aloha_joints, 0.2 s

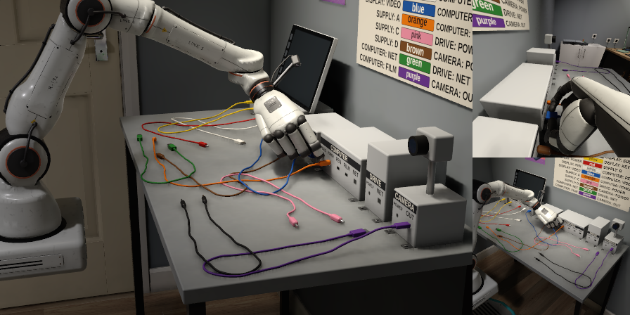R joints -9 22 95 -78 72 127, 735 -86 833, 51 -14 -85, -16 -98 7, 3, tips 20 50 153, 29 84 158, 9 65 89, -14 62 79, -32 60 72. Torso joints 290. Base. Camera 186 -1503 1327, 23 92 -31, 97 -24 -1
[-0.151, 0.391, 1.664, -1.360, 1.265, 2.215, 0.02, 0.020, 0.050, 0.153, 0.029, 0.084, 0.158, 0.009, 0.065, 0.089, -0.014, 0.062, 0.079, -0.032, 0.060, 0.072, 0.290, 0.000, 0.000, 0.000]

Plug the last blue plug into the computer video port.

[-0.151, 0.392, 1.661, -1.361, 1.264, 2.214, 0.00, 0.027, 0.070, 0.145, 0.030, 0.063, 0.145, 0.009, 0.065, 0.089, -0.014, 0.062, 0.079, -0.031, 0.060, 0.072, 0.290, 0.000, 0.000, 0.000]
